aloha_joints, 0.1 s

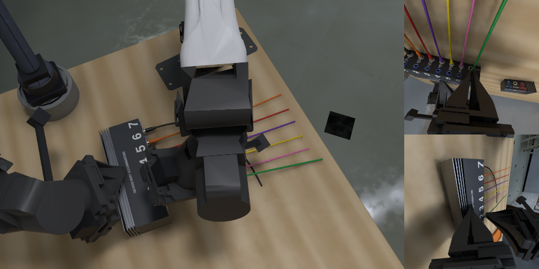R joints 49 7 126 10 63 57, 224 58 58, 1 69 -72, -1 72 69, 0. L joints 24 3 121 48 58 -69, 303 131 44, -10 -53 -84, 99 -12 -4, 5. Camera 496 88 643, -41 17 -90, 47 88 -4
[0.425, 0.044, 2.110, 0.833, 1.020, -1.211, 0.07, 0.860, 0.131, 2.203, 0.175, 1.107, 1.002, 0.00]

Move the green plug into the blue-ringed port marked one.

[0.432, 0.036, 2.116, 0.826, 1.032, -1.211, 0.00, 0.860, 0.131, 2.203, 0.175, 1.107, 1.002, 0.00]
